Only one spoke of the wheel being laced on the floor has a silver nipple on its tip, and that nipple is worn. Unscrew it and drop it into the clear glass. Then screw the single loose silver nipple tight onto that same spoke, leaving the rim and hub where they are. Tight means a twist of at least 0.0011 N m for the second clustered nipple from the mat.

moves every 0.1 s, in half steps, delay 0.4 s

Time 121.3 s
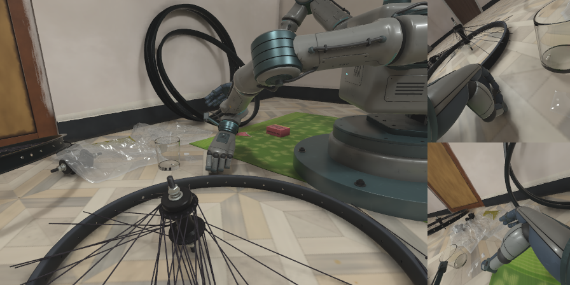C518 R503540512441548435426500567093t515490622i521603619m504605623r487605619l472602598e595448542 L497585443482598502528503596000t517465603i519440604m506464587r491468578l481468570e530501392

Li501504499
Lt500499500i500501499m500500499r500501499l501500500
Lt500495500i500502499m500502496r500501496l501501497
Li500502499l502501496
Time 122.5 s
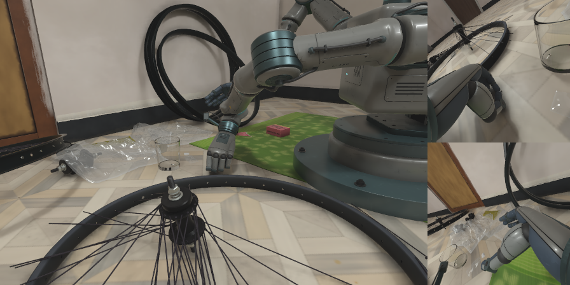C518 R503540512441548435426500567093t515490622i521603619m504605623r487605619l472602598e595448542 L497586442482598502528503596000t518460602i520448602m506467580r492470572l483469563e530502392

L500502498t501489494m500500499r500500498
Lt500496498i499504497m499500501r500500501l500500501
L500502498t501501500i500499500
Lt501504500i500496502
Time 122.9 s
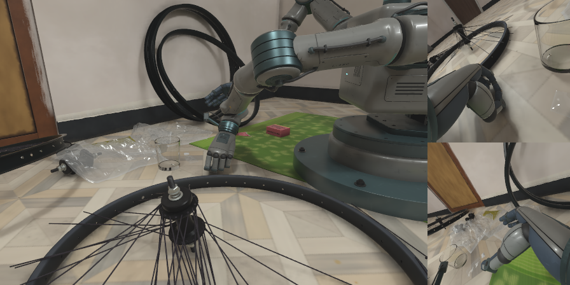C518 R503540512441548435426500567093t515490622i521603619m504605623r487605619l472602598e595448542 L497586442483598502528503596000t518460602i522448602m507468575r492471568l483470559e530501392

Lt500506501i500494503m500500501
Lt500509502i499489503m500498506r500499503l500500504
Lt499511503i498491502m500497508l500500505
Lt499511504m500497508r500499503l499499508
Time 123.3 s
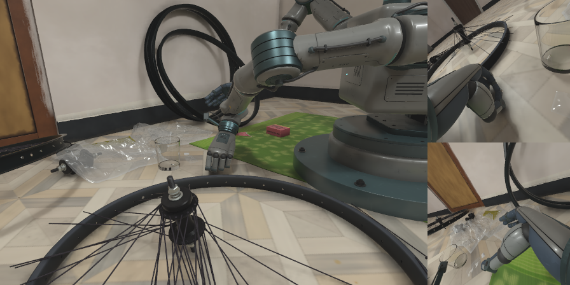C518 R503540512441548435426501567093t515490622i521603619m504605623r487605619l472602598e595448542 L497586442483598502528503596000t518460603i521448601m506468576r492471568l483469559e530501392

Lt499509502m500497505r499499503
Lt499508502m500498503r499499503l500499505
Lt500506502i499500500m500499502r499499503
Lr500499503l501499502
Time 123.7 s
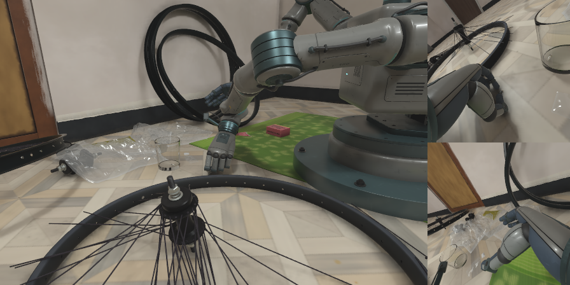C518 R503540512441548435426500567093t515490622i521603619m504605623r487605619l472602598e595448542 L496585442482598502528503596001t518468603i520438604m506466582r492470571l483470563e530501392

Ll501499502
Lt500503502r500500502l500499502
hold
Lt500502501
hold
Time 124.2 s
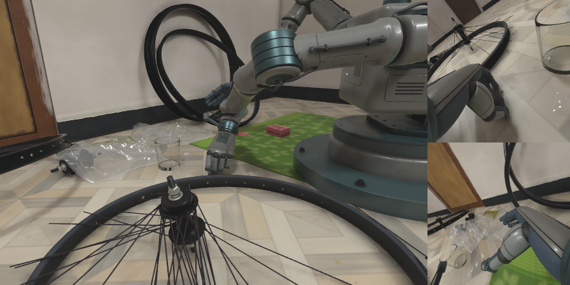C518 R503540512441548435426501567093t515490622i521603619m504605623r487605619l472602598e595448542 L496585442483598502528503596007t517472603i518436604m506464586r491469577l482468569e530501391

Lt500502501
Lt500501501
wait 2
L498502502498514498500t500498501
L496500502499528494500t500497501
L494498501499532494500t500498501i500501500
L494498501497528494500t501495498i501507497m500501498r500501497l501500498e500496482
L496502502498518496500t501490496i502511494m500502496r500501496l502501496
L498510500t500499501i500498501m500499501r500499500l501500501
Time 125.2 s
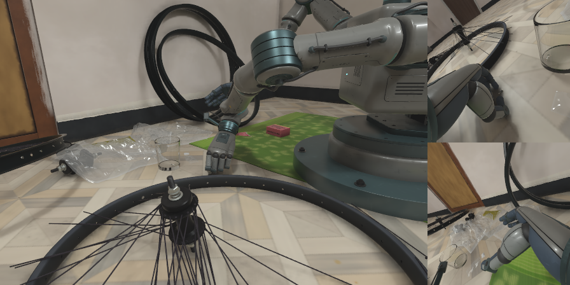C518 R503540512441548435426501567093t515490622i521603619m504605623r487605619l472602598e595448542 L496585442483599502532503595006t517471603i518436604m506464586r491469578l481468570e530501391

Li499494503r500499501
Lt500505503m500499503l500499502
Lt500506503m500500501l500499501
L502506500i499497502
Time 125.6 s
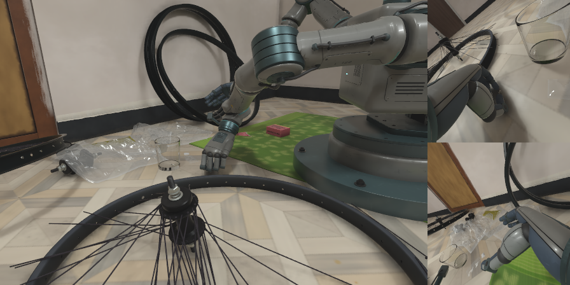C518 R503540512441548435426501567093t515490622i521603619m504605623r487605619l472602598e595448542 L495585443488599504550503587000t518466602i519442602m506465585r491469576l482468568e530500388

Lt500506503i499496502
L502502500t500506503
L504500498i499496502
L504504498
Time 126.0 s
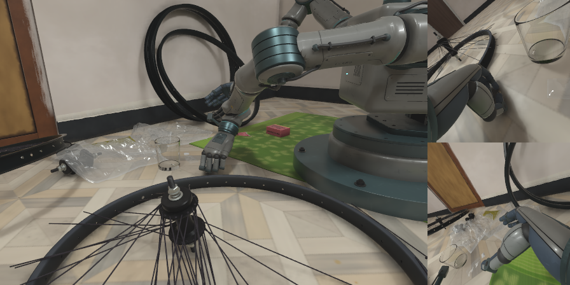C518 R503540512441548435426500567093t515490622i521603619m504605623r487605619l472602598e595448542 L495586443488599504550502586000t518466602i519439604m506464587r491468578l482468570e530500388

L502510500i499498501
L502510500
Lt499503501
hold
Lt499502501
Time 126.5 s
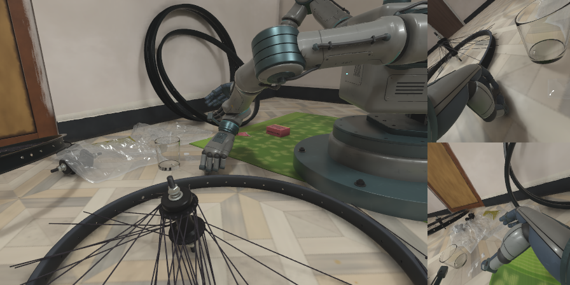C518 R503540512441548435426500567093t515490622i521603619m504605623r487605619l472602598e595448542 L495585443488599504550502586004t518469604i518436605m506464587r491468578l482468570e530500387

hold
Li499499501
hold
Lt499501501
hold
hold
hold
Lt499500501i499500502
Lt499500500
hold
Li500500501
hold
hold
Lt500499500
hold
hold
Lt501500500
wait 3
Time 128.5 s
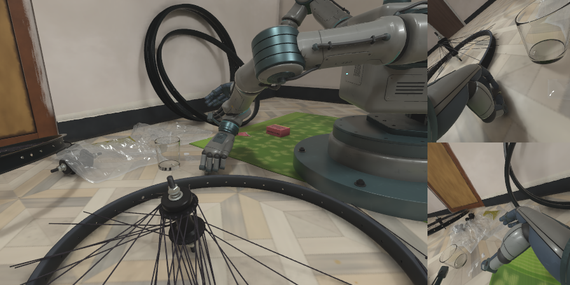C518 R503540512441548435426500567093t515490622i521603619m504605623r487605619l472602598e595448542 L495585442488599504550503587002t517468603i518436605m506464587r491468578l482468570e530500388

Lt500500501
hold
Li499500502
hold
Lt500501501
hold
hold
Lt500501501
hold
hold
Lt500501502
hold
Li500500501
hold
hold
hold
hold
Li500501500
Lt500502501
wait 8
Lt501503502
hold
hold
hold
hold
L502508500
L502506500
Lt501503503i500499500
hold
hold
hold
Lt500503503
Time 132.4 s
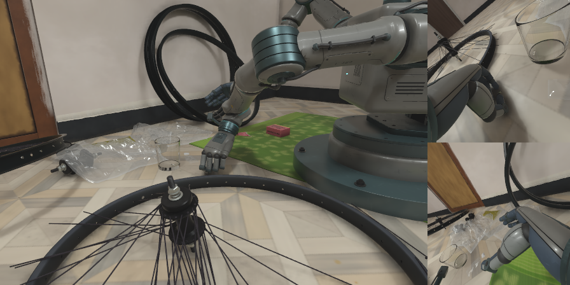C518 R503540512441548435426500567093t515490622i521603619m504605623r487605619l472602598e595448542 L495585442488599504550502586002t518468604i518436605m506464587r491468578l482468570e530500387

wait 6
Lt501504502
hold
hold
hold
Lt500503502
hold
Lt500503501
Li500501500
hold
Lt500502500
hold
hold
Lt500501500
Lt500500499i499500501
hold
Lt500499500
hold
Lt500499501
Lt500499501
Lt500500501i499499501
Lt500500501
hold
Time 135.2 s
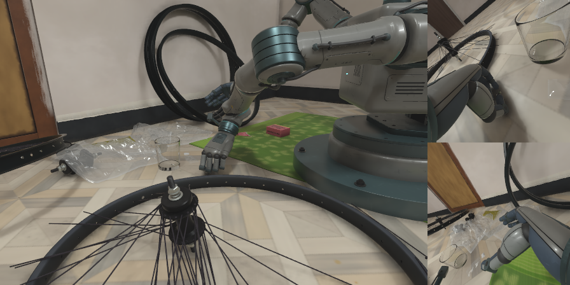C518 R503540512441548435426500567093t515490622i521603619m504605623r487605619l472602598e595448542 L495585442488599504550503586002t517468603i518437604m506464587r491468578l482468570e530500388

Lt500500501
hold
Lt500501502
hold
hold
hold
hold
hold
Lt500502502
Li499500501
hold
hold
Li500500501
hold
Lt501503502
hold
hold
hold
Li499500500
Lt500503501
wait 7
Lt500502502i499499500
hold
hold
hold
hold
hold
L504502500t500504503i499498501
L504500500
L502500500t500505502
hold
Li500500499
